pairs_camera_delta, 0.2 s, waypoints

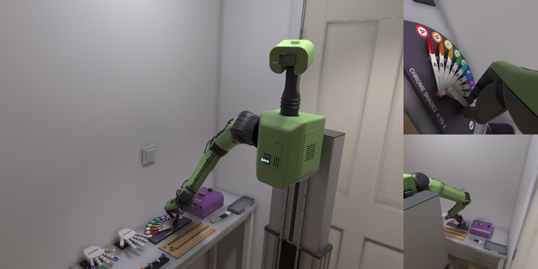R -143 437 1591, 15 77 62, -92 -11 36, 0, tips 15 36 124, 16 58 125, 7 44 72, -10 41 64. Base. Camera 902, 3 -96 -26

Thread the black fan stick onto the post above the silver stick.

position x=+0 y=-1 z=+2 rotation rx=+0.3 ry=-0.8 rz=+0.3 thumb thumb_x=+0 thumb_y=+3 thumb_z=-1 index index_x=+0 index_y=-3 index_z=-1 middle middle_x=+0 middle_y=+0 middle_z=+0 ring ring_x=+0 ring_y=+0 ring_z=+0 | base forward=+0 left=+0 turn_left=+0.0
